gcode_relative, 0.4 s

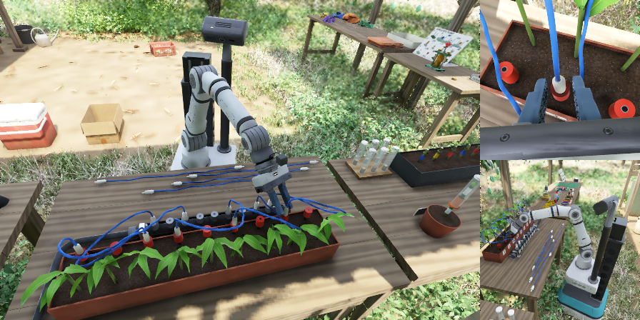R 630 370 148, 56 45 -70, 63 -78 1, 28. Base. Camera 1111 208 726, -77 3 -64, -2 100 6

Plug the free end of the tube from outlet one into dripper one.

G91 G1 X-28.8 Y-17.5 Z28.3 A-3.4 B1.2 C1.7 S28.3
